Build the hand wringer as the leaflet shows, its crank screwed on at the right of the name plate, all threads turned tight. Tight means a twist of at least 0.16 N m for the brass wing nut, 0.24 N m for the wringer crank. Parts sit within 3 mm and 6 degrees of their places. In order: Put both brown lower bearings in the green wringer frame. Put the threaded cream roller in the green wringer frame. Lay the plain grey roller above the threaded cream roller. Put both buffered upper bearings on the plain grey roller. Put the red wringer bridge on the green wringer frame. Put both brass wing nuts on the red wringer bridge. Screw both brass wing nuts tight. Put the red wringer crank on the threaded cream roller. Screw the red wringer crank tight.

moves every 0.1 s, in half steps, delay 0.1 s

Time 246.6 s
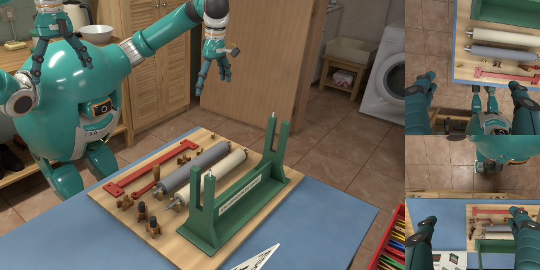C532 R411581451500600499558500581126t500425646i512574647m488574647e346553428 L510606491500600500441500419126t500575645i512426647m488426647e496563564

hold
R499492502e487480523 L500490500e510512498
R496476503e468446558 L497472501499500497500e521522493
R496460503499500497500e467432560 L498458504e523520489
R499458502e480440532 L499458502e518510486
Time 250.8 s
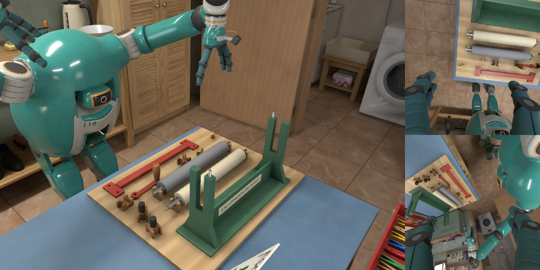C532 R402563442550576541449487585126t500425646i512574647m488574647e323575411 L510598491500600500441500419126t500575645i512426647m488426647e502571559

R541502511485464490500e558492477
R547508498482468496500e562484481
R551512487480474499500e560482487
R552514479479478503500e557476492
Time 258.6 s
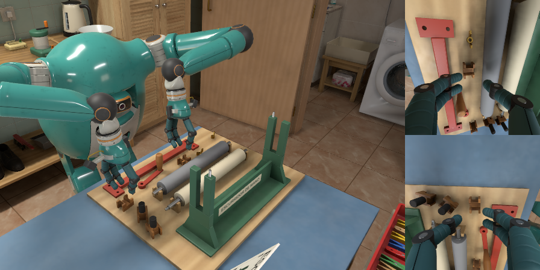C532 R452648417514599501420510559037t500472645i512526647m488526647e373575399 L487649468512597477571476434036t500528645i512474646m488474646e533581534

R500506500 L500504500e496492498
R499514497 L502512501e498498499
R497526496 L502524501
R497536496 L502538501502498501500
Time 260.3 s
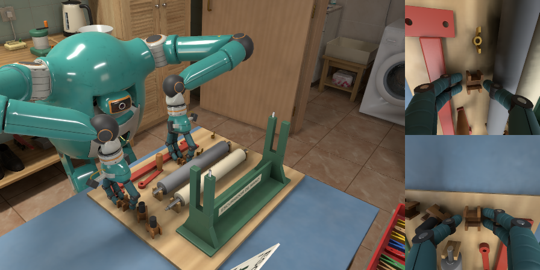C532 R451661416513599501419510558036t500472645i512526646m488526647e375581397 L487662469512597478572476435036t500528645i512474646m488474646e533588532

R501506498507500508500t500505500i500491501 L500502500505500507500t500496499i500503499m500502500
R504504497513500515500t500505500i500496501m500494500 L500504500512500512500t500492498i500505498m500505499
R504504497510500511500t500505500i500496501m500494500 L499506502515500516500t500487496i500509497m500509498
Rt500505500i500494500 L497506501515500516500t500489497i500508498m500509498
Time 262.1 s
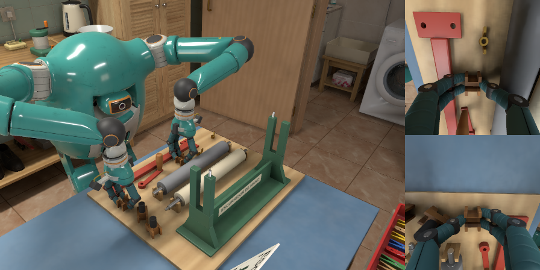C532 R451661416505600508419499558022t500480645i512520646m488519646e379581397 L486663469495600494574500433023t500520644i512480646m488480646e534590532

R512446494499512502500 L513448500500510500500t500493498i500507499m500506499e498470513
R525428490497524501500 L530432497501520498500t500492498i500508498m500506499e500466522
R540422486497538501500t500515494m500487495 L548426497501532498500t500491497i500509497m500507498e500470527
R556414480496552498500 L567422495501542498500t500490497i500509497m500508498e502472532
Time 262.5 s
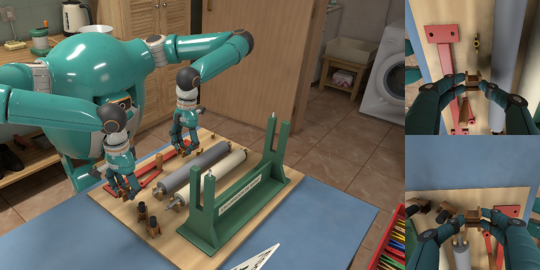C532 R454650415505600507425500566022t500480645i512520646m488519646e379575399 L489652469495600494569499427021t500519644i512481646m488481646e534584535

R568412475496564498500 L579420492500550496500t500489496i500510497e502474528
R573410473496570498500 L586420492500554496500t500488496i500510497m500509498e499480520
R576406472496572498500 L588416492500558496500t500487495i500511496m500509497
R576410472497572496500 L588420492502558496500t500486495i500512496m500510497
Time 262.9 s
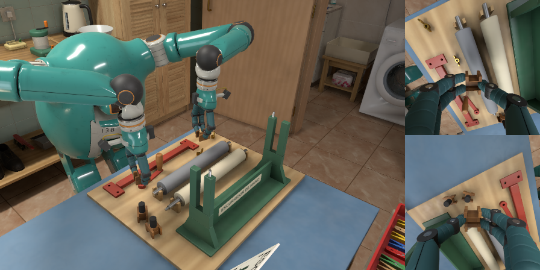C532 R467631410508600502461502592022t500480645i512520646m488519646e389567403 L505635468495600496540498408020t500518644i512481646m488482646e534579541

R576416472498572495500 L588422492503558495500m500511496
R576418468496572494500 L589418490501558494500
R576432461497570492500 L587422489502558496500t500488495
R578448453497568492500 L587428486501556498500t500489496i500510497m500509497e481470471
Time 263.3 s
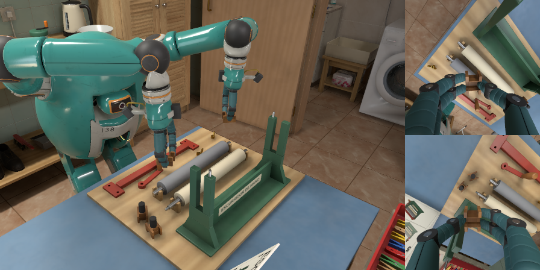C532 R483612404511599496513502599022t500480645i512520646m488519646e404561412 L525617466496600498498498400018t500518644i512481646m488482646e533575541

R570468452497560492500 L582446477502554496500e474466461
R562482454497550492500 L580460468502552496500e471480441
R548490461497538492500 L573476460502548496500t500490496i500509497m500508497e467490426
R532500471498524495500 L563496457502540496500
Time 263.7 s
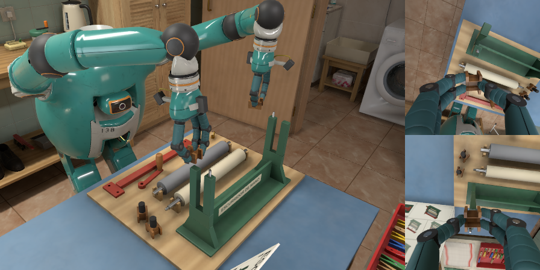C532 R499604395513599491555501584022t500480645i512520646m488519646e422563423 L543605462496600500459499409019t500518645i512481646m488482646e528570531

R518498480499514497500 L552500456500534496500
R507502490498508499500 L539506465499526497500m500508498
R504500497498502499500 L526506475499518497500
L513504486
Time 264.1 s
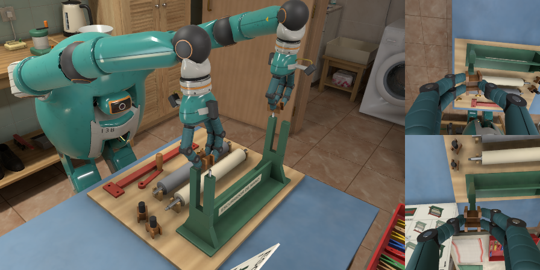C532 R503604391513598489565499576022t500480645i512520646m488519646e432569430 L554604454497600502437499422019t500518645i512481646m488482646e519570514

hold
L503500499501500498500
hold
hold
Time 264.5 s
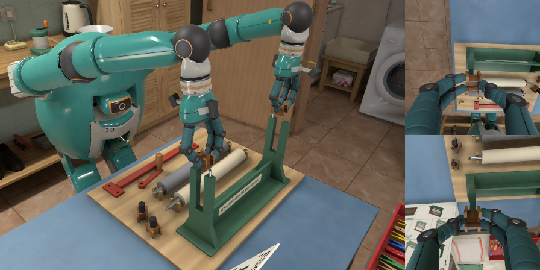C532 R503604391514598489565500576022t500480645i512520646m488519646e432569430 L556605453498600502435500424019t500518645i512481646m488482646e516571509

hold
hold
R500504500 L502504501499502502500t500491497i500508498m500507498
R497510501502498501500 L504508502498502504500
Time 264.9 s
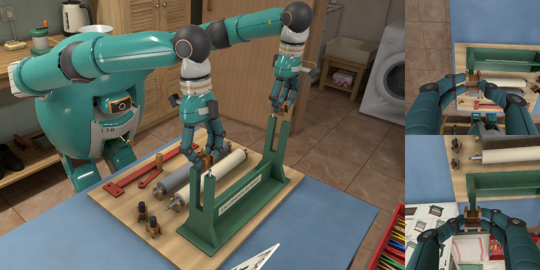C532 R503604390514598489565500576022t500480645i512520646m488519646e432569430 L556605453498600502434500424019t500518645i512481646m488482646e516571509

R497516501505494503500 L505514503497504505500
R497520501505492503500 L507518503497504505500
R499522502505494503500 L507522503499504506500
R498518499 L504520502t500492497
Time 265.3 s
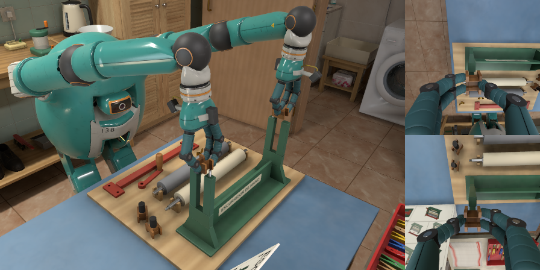C532 R503607391513599492562498578022t500480645i512520646m488519646e432570428 L557608453495600500433497426019t500518645i512481646m488482646e517572510

R500518500504498502500 L500518500501502503500i500507498m500506498
R500516500 L500514500501500503500
R501514503 L500512500
R501508498 L500508500
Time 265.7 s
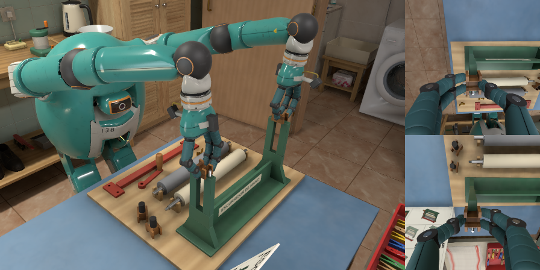C532 R503611391512599494561497579022t500480645i512520646m488519646e432572428 L557612453492600501432495427019t500518645i512481646m488482646e518574509

R500502500
hold
hold
hold
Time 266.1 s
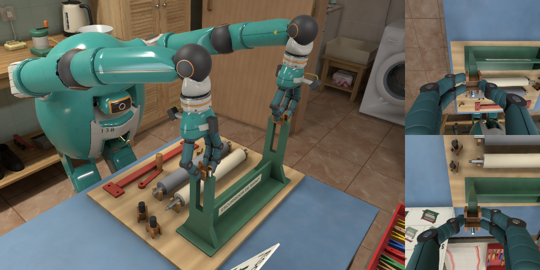C532 R503612391512599494561497579022t500480645i512520646m488519646e431572427 L557612453492600501432495427019t500518645i512481646m488482646e518575510

R500508500 L500510500
R500520500501500503500 L500520500
R500536500 L503536499502500501500
R500548500 L503546499501500503500
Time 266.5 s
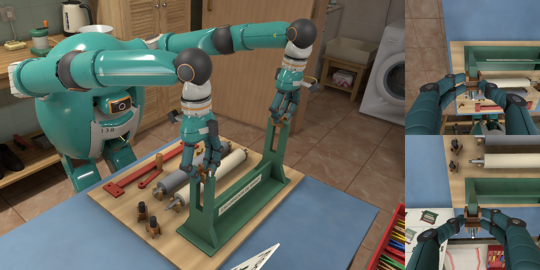C532 R503614391511599495561498579022t500480645i512520646m488519646e431573426 L557615453492600501432495427019t500518645i512481646m488482646e520576512

R499556497502500501500 L500556500
R500558500 L500558500
R500558500 L501558498502500501500
R498556499502500501500 L501556498
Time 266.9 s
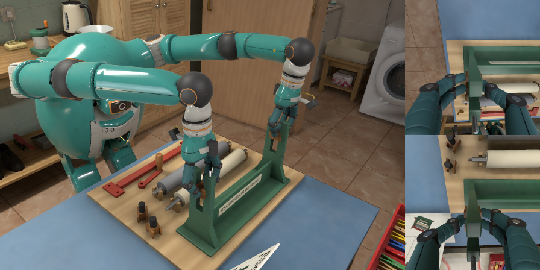C532 R503626391510599495561498579022t500480645i512520646m488519646e429576422 L557627453491600502432495427019t500518645i512481646m488482646e524582515

R498548499 L501550498
R500536500 L502540501499500502500
R500522500 L500526500
R500512500 L501514498
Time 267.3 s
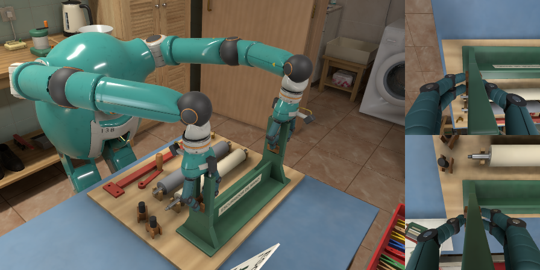C532 R503635391510599496561497579022t500480645i512520646m488519646e428580419 L558637453490599502432495427019t500518645i512481647m488482646e526587517

R500508500
L501502498
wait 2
Rt500508498i500494499m500493498 Lt500493498i500507498m500506498
Rt500499500i500499500m500499500 Lt500499499i500501499m500500499
Rt500498500i500501500m500501500 Lt500506501i500495500m500494500
Rt500497500i500503500m500503500 Lt500509501i500493500m500492500
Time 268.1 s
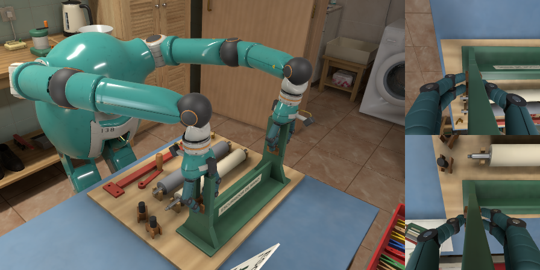C532 R503636391510599496561497579023t500479645i512520647m488519647e428580419 L557638453490599502432495427020t500518645i512481647m488482646e527588517

Rt500497500i500504500m500504500 Lt500509501i500493500m500492500
Rt500497500i500504500m500504500 Li500496500m500496500
Rt500497500m500504500 L500500500t500502500
Rm500503500
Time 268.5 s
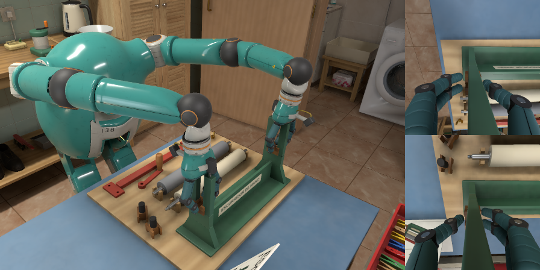C532 R503636391509599496561497579031t500476645i512524647m488523647e428580419 L558638453490599502432495427036t500527646i512474646m488474646e527588517

Rt500498500
hold
hold
hold
R500496500 L500488500
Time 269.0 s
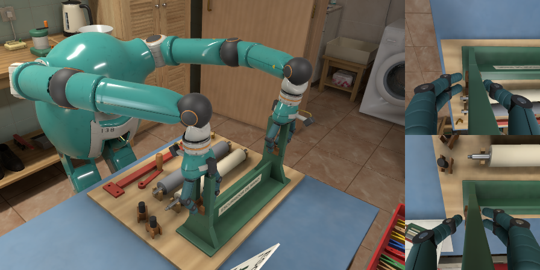C532 R503636391509599496561497579035t500473645i512526647m488526647e428580419 L558638453490599502432495427036t500528646i512474646m488474646e527588517

R500480500 L500474500
R501456498498500499500 L500452500499500497500
R500432500497500496500 L497436501
R498414504497500496500 L496418503499500497500
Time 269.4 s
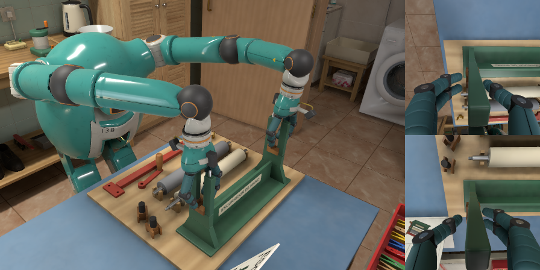C532 R503629391510599496561498579036t500473645i512526647m488526647e428579420 L558631453491600502432495427036t500528646i512474646m488474646e526585516

R496406505t500496500i500504500m500504500 L493408505499502497500t500504500i500496500m500495500
R490408511496502498500t500488500i500513500m500513500 L483410516498508499500t500509500i500491500m500491500
R484418519t500483500i500517500m500517500 L469424527499516502500i500491500
R474428525498502499500 L451446536501528503500m500494500
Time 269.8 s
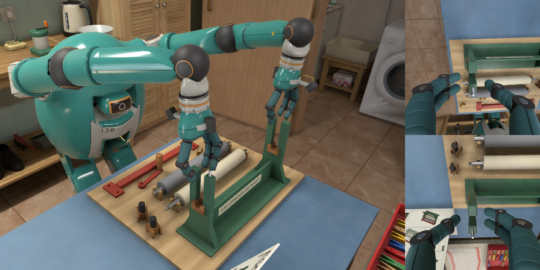C532 R501610392512599493562498579048t500467645i512532647m488532647e428570424 L555612455492600501429495430046t500533646i512469647m488469646e523576516

R471436533498504499500t500492500e453446495 L437470534502542505500e516470559
R467446535496504498500e450444494 L429500519502556510500e510476540
R469452536496504498500 L425528499503564512500e503494512
R474464532498504499500 L426554473503566512500
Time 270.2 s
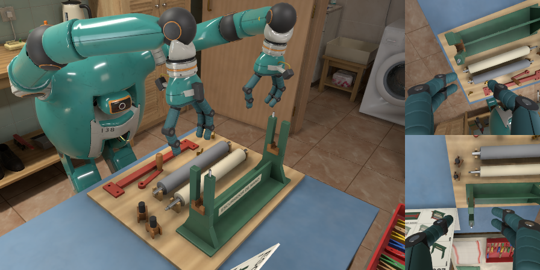C532 R495597400513599491564499577069t500456645i512542647m488543647e419559423 L541607461488599505410492458054t500536646i512465646m488465646e526569526

R479468525500504500500 L430566451500566513500
R485478517500502500500 L430574442499568515500
R491488509 L433578441497568516500
R497494505500500500500 L442584450497566516500
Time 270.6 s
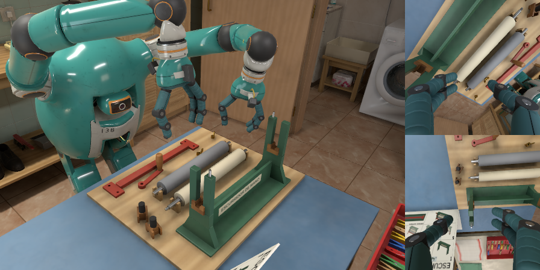C532 R491591404513599489565500576070t500456645i512543647m488543647e412553423 L525622451483598512402482507054t500536646i512465646m488465646e524576519

L455588460497564516500
L469584472495558515500
L483576481495548515500
L493558492497534512500
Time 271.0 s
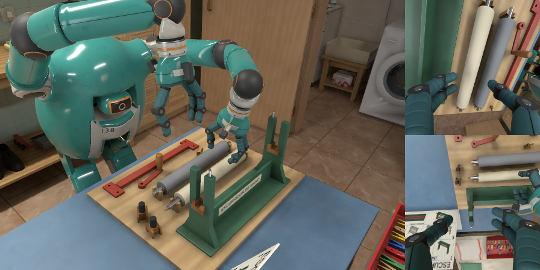C532 R490590405513599489565500576070t500456645i512543647m488543647e412552423 L517640443478596518418472549054t500536646i512465646m488465646e520587508

L499538497497522505500
L500518500497512501500
L500506500
hold
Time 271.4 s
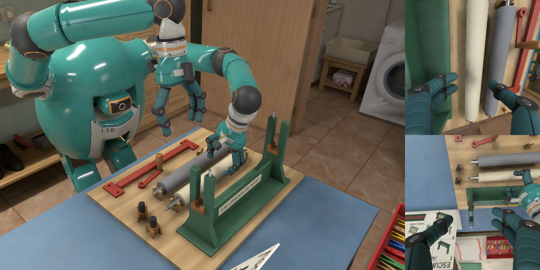C532 R490590405513599489565500576070t500456645i512543647m488543647e412552423 L516647443477595520427470561054t500536646i512465646m488465646e520592505

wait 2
L497506501
L495512502
L489524504
L487532505
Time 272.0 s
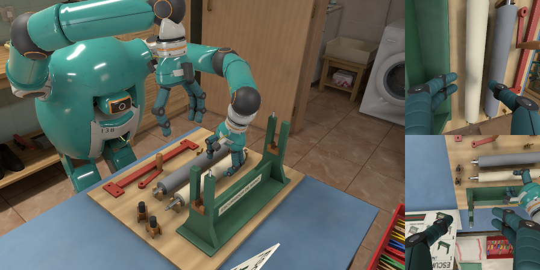C532 R490590405513599489565500576070t500456645i512543647m488543647e412552423 L515648443477595520427470561054t500536646i512465646m488465646e520593506

L486540506
L488542507
L489540508
L491530505
